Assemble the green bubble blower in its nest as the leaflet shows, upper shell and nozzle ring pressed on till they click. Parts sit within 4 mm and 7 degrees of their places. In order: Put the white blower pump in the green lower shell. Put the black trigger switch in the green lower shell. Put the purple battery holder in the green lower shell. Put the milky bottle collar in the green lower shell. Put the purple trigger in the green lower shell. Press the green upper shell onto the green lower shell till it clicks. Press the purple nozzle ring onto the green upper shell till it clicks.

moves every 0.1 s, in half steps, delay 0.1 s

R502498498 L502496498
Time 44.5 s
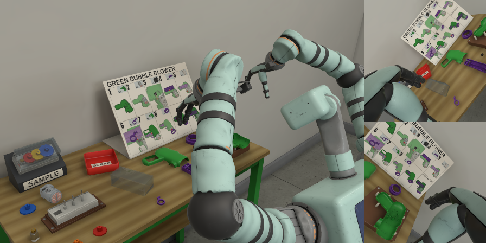C525 R566599525500600500442500581081t513490603i518589604m503590605e646584525 L510594440500600500559500419081t513510603i518411604m503410605e517594362

R504490499 L505492497
R507478495e506478491 L507480495e520472489
R507462493502500502500e513456482 L507464493502500502500e532448479
R510448492e514442478 L510450490e532434477
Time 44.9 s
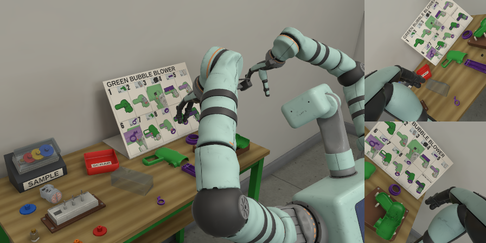C525 R566596525500600500442500581081t513490603i518589604m503590605e647582524 L510591440500600500559500419081t513510603i518411604m503410605e519592361

R507446493e510442479 L508446491e529430485
R502448498e506444479 L502448498502500500500e526428488
R499452504e505448483 L500452502e522432492
R500456502502500500500e505452485 L500454502e516436493
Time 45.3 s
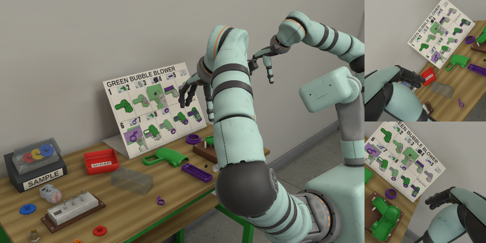C525 R567584523500600501442499581081t513490603i518589604m503590605e650568518 L512579439499600502559502419081t513510603i518411604m503410605e527576356

R502458500e504452487 L502456500e512440492
R504458499e504452487 L504458499e512440492
R504458499e504454487 L502458498e511440494
R502458500e502454486 L502458500e511440496
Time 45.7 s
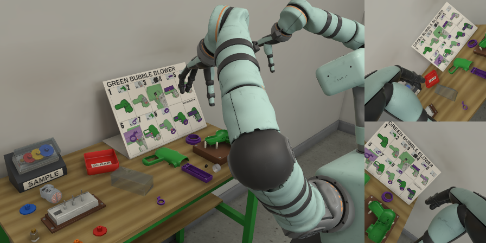C525 R567575523500600501442499581081t513490603i518589604m503590605e651557514 L511570439499600502559502419081t513510603i518411604m503410605e531563354

R502462502e502456488 L502460500500500500500e511442496
R502462502e500456488 L502460500e511442498
R502460502e500456488 L502460502e510442500
R502462502498500500500e500456488 L500460502500500500500e508442499
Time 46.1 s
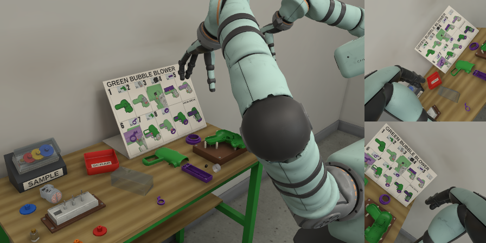C525 R567567524500600501442499581081t513490603i518589604m503590605e652546511 L511562439500600501559501419081t513510603i518411604m503410605e534550352

R500464502e498456487 L500462502e508442499
R500470502e500460490 L500468502500500500500e506446499
R501482504e501470494 L500480502e504458501
R499494504e498486498 L501492504500500500500e500478502
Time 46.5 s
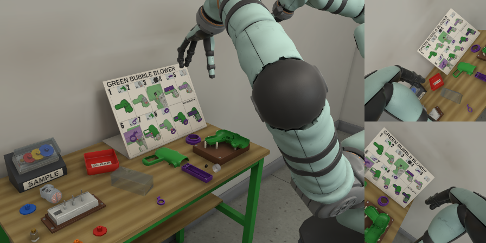C525 R566560524500600500442500581081t513490603i518589604m503590605e653536508 L511555440500600501559501419081t513510603i518411604m503410605e536537352

L502498502
hold
hold
hold
